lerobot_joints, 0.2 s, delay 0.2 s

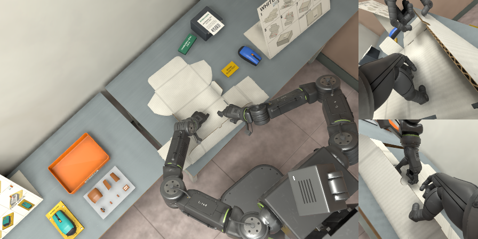R joints 52 43 -79 121 21 -58 63, 462 -44 58, 11 17 -98, 90 41 17, 21, tips 13 17 88, 13 65 91, 5 37 63, -8 34 55, -18 33 50. L joints 73 30 -100 79 105 -38 -45, 529 48 0, 1 -1 -100, -18 98 -1, 25, tips 13 -13 90, 13 -65 91, 5 -37 63, -8 -34 56, -18 -33 50. Torso joints 714. Base. Camera 214 311 1540, 25 -12 -96, -63 -77 -7
{"right_j1.pos": 51.7, "right_j2.pos": 43.3, "right_j3.pos": -79.3, "right_j4.pos": 121.4, "right_j5.pos": 21.3, "right_j6.pos": -58.4, "right_j7.pos": 63.4, "right_grip.pos": 26, "right_thumb_x.pos": 12.6, "right_thumb_y.pos": 17.1, "right_thumb_z.pos": 88.3, "right_index_x.pos": 13.4, "right_index_y.pos": 65.2, "right_index_z.pos": 91.1, "right_middle_x.pos": 5.1, "right_middle_y.pos": 36.6, "right_middle_z.pos": 62.8, "right_ring_x.pos": -8.3, "right_ring_y.pos": 33.6, "right_ring_z.pos": 55.1, "right_little_x.pos": -17.8, "right_little_y.pos": 32.8, "right_little_z.pos": 49.8, "left_j1.pos": 72.6, "left_j2.pos": 30.4, "left_j3.pos": -100.0, "left_j4.pos": 78.7, "left_j5.pos": 105.4, "left_j6.pos": -38.1, "left_j7.pos": -45.1, "left_grip.pos": 31, "left_thumb_x.pos": 13.2, "left_thumb_y.pos": -13.2, "left_thumb_z.pos": 90.3, "left_index_x.pos": 13.3, "left_index_y.pos": -65.3, "left_index_z.pos": 91.0, "left_middle_x.pos": 5.4, "left_middle_y.pos": -36.6, "left_middle_z.pos": 62.8, "left_ring_x.pos": -8.3, "left_ring_y.pos": -33.9, "left_ring_z.pos": 55.8, "left_little_x.pos": -17.9, "left_little_y.pos": -33.2, "left_little_z.pos": 49.9, "t1.pos": 714.5, "forward.pos": 0.0, "left.pos": 0.0, "turn_left.pos": 0.0}

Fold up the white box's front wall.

{"right_j1.pos": 52.2, "right_j2.pos": 41.3, "right_j3.pos": -80.5, "right_j4.pos": 114.4, "right_j5.pos": 21.4, "right_j6.pos": -53.4, "right_j7.pos": 62.2, "right_grip.pos": 30, "right_thumb_x.pos": 14.6, "right_thumb_y.pos": 13.2, "right_thumb_z.pos": 89.6, "right_index_x.pos": 13.4, "right_index_y.pos": 65.4, "right_index_z.pos": 91.1, "right_middle_x.pos": 5.1, "right_middle_y.pos": 36.4, "right_middle_z.pos": 63.1, "right_ring_x.pos": -8.3, "right_ring_y.pos": 33.7, "right_ring_z.pos": 54.9, "right_little_x.pos": -17.2, "right_little_y.pos": 32.9, "right_little_z.pos": 50.0, "left_j1.pos": 71.7, "left_j2.pos": 29.5, "left_j3.pos": -100.1, "left_j4.pos": 76.9, "left_j5.pos": 105.6, "left_j6.pos": -38.3, "left_j7.pos": -46.1, "left_grip.pos": 37, "left_thumb_x.pos": 12.2, "left_thumb_y.pos": -12.9, "left_thumb_z.pos": 91.5, "left_index_x.pos": 11.3, "left_index_y.pos": -72.3, "left_index_z.pos": 95.0, "left_middle_x.pos": 4.6, "left_middle_y.pos": -36.8, "left_middle_z.pos": 62.4, "left_ring_x.pos": -8.9, "left_ring_y.pos": -34.0, "left_ring_z.pos": 55.4, "left_little_x.pos": -17.7, "left_little_y.pos": -33.3, "left_little_z.pos": 49.8, "t1.pos": 713.8, "forward.pos": -0.2, "left.pos": 0.1, "turn_left.pos": 0.0}
